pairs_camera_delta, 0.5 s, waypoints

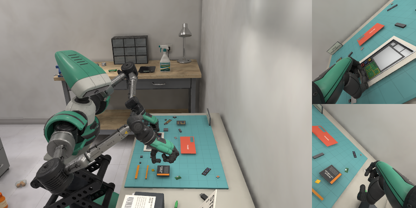R 35 235 985, 4 91 41, 99 -8 10, 16, tips 17 25 106, 17 69 107, 6 43 74, -10 40 66, -22 39 60. L -23 176 1439, 4 92 40, -100 1 8, 0, tips 18 -39 107, 19 -51 108, 6 -44 74, -10 -40 66, -22 -39 60. Base. Camera 752, -4 -91 -40

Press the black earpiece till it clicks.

R: position x=+0 y=+0 z=+0 grip=-1 thumb thumb_x=+0 thumb_y=+0 thumb_z=+0 index index_x=+0 index_y=+0 index_z=+0 middle middle_x=+0 middle_y=+0 middle_z=+1 ring ring_x=+0 ring_y=+0 ring_z=+0 little little_x=+0 little_y=+0 little_z=+0 | L: position x=-1 y=+5 z=+2 thumb thumb_x=+1 thumb_y=-6 thumb_z=-4 index index_x=+1 index_y=+7 index_z=-4 middle middle_x=+0 middle_y=+0 middle_z=-3 ring ring_x=+0 ring_y=+0 ring_z=-3 little little_x=+1 little_y=+0 little_z=-3
